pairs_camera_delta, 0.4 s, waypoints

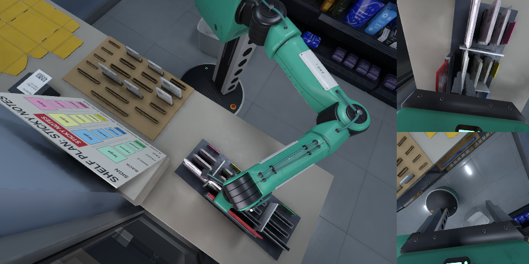R -377 -810 724, -7 32 94, -51 -83 24, 110. L 89 209 650, -8 32 95, 64 -71 29, 7. Base. Camera 795, 8 -32 -94

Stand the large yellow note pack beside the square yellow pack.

R: position x=+0 y=+0 z=+0 rotation rx=-0.1 ry=+0.0 rz=+0.0 | L: position x=-1 y=+1 z=+0 rotation rx=+0.1 ry=-0.1 rz=-0.5 grip=+14 | base forward=+0 left=+0 turn_left=+0.0
